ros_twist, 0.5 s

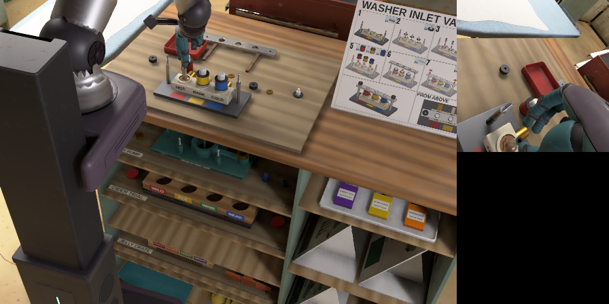R 504 -41 1001, 0 0 -100, 89 45 0, 18, tips 15 31 124, 24 64 125, 6 64 125, -10 40 66, -21 39 59. Base. Camera -692 -507 1856, 70 20 -68, 29 -96 3

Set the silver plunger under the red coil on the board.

twist: {linear: {x: -0.001, y: 0.000, z: -0.020}, angular: {x: 0.00, y: 0.00, z: 0.00}}
gripper: {position: 0.020}
thumb: {thumb_x: 0.000, thumb_y: 0.000, thumb_z: 0.000}
index: {index_x: 0.000, index_y: 0.000, index_z: 0.000}
middle: {middle_x: 0.000, middle_y: 0.000, middle_z: 0.000}
ring: {ring_x: 0.000, ring_y: 0.000, ring_z: 0.000}
little: {little_x: 0.000, little_y: 0.000, little_z: 0.000}
cmd_vel: {linear: {x: 0.000, y: 0.000}, angular: {z: 0.000}}
